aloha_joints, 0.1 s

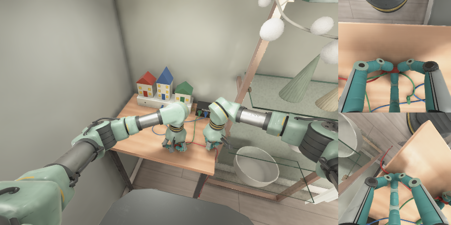R joints 78 21 -96 83 -129 94 118, 533 -92 16, 0 -1 -100, -14 99 -1, 0, tips 0 -7 146, 5 2 147, -6 2 147. L joints 58 19 -70 90 99 -120 43, 505 71 3, 3 0 -100, -48 88 -1, 13, tips 0 16 131, 12 -5 132, -12 -7 133. Torso joints 372. Base. Head 12 43. Camera 107 17 611, 71 15 -69, 21 -98 0
[1.017, 0.330, -1.215, 1.577, 1.727, -2.093, 0.756, 0.09, 0.000, 0.016, 0.131, 0.012, -0.005, 0.132, -0.012, -0.007, 0.133, 1.355, 0.365, -1.680, 1.451, -2.255, 1.642, 2.057, 0.00, 0.000, -0.007, 0.146, 0.005, 0.002, 0.147, -0.006, 0.002, 0.147, 0.372, 0.000, 0.000, 0.000, 0.211, 0.752]

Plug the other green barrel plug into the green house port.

[1.017, 0.330, -1.214, 1.576, 1.727, -2.093, 0.755, 0.00, 0.000, 0.012, 0.130, 0.006, -0.004, 0.129, -0.006, -0.003, 0.129, 1.352, 0.365, -1.680, 1.448, -2.254, 1.638, 2.056, 0.02, 0.000, 0.004, 0.140, -0.011, -0.007, 0.137, 0.010, -0.006, 0.137, 0.372, 0.000, 0.000, 0.000, 0.210, 0.752]
